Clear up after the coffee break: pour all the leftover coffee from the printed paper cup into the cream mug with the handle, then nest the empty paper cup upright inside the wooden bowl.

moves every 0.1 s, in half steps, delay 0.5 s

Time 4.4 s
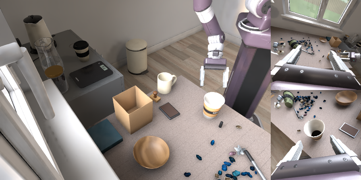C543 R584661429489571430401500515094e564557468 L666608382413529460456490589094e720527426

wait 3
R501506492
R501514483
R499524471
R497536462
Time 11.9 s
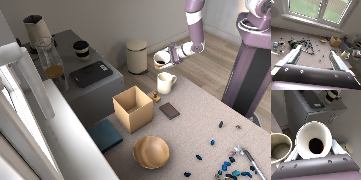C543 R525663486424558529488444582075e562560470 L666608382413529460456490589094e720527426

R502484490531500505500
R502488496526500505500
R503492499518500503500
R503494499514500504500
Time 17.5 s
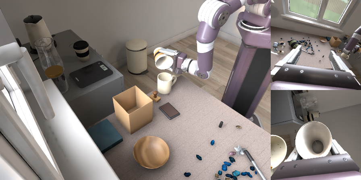C543 R524642468417505555499400508075e569574434 L666608381413529460456490589094e720527426

R471470376461482485500
R472482373461482485500
R473494371461482485500
R476506370461482483500
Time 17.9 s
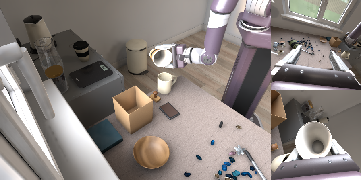C543 R519628447413528541489408538075e578546432 L666608381413529460456490589094e720527426

R479516371462482482500
R483526373465482480500
R484540375465484480500
R487550379464484478500
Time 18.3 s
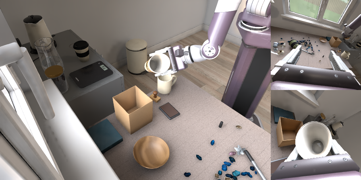C543 R512623417414548517472427562075e586535431 L666608381413529460456490589094e720527426

R492562388464486478500
R496574394466486479500
R498586408466488479500
R500594424468492478500
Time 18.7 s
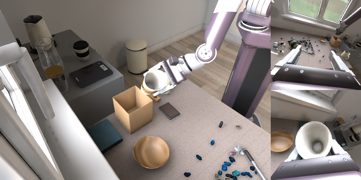C543 R507629390421561493455450575075e584541426 L666608381413529460456490589094e720527426

R503594442472494479500
R504586460475494483500
R503574477483496488500
R502560490489498495500
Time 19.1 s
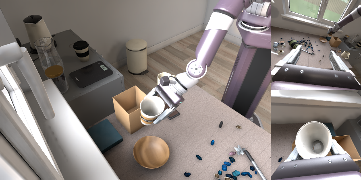C543 R506643369431568473444474579075e580552421 L666608381413529460456490589094e720527426

R502540496
R502528501
R500512500
R501502503500500500500
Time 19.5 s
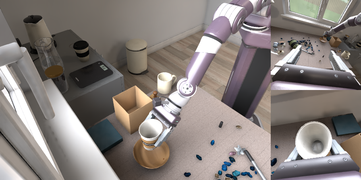C543 R506662358443570458439498579075e577573420 L666608381413529460456490589094e720527426

R501498503
hold
hold
hold
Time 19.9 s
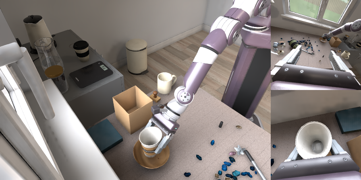C543 R507670357444570455439502579075e577585421 L666608381413529460456490589094e720527426

R502500501
R504506502
R504508502499500502500
R504508502501500503500
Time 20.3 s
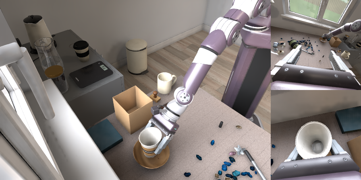C543 R506671357444570455439502579075e577586421 L666608381413529460456490589094e720527426

R503508499500500504500
R504508500
R504506502
R504508502499500502500
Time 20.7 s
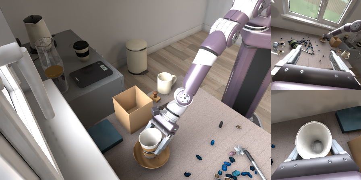C543 R506672357444570455439502579075e577587421 L666608381413529460456490589094e720527426

R504508502
R502508501
R502506501
R504506502
